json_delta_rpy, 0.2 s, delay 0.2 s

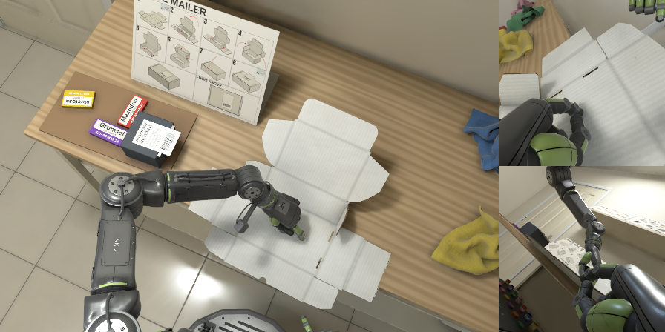R 231 -151 753, 63 52 -58, 31 52 80, 0, tips 33 78 95, 29 110 121, 5 40 64, -10 37 59, -22 38 54. L 448 31 812, -2 2 -100, -2 100 2, 0, tips 32 -78 95, 28 -110 121, 5 -40 64, -10 -37 59, -22 -37 55. Base. Camera 117 -9 2058, 34 14 -93, 37 -93 0

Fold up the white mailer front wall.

{"right": {"position": {"x": 4.2, "y": 19.8, "z": -7.4}, "rotation": {"roll": 2.5, "pitch": -2.7, "yaw": -2.3}}, "left": {"position": {"x": 0.1, "y": 0.6, "z": -0.1}}}
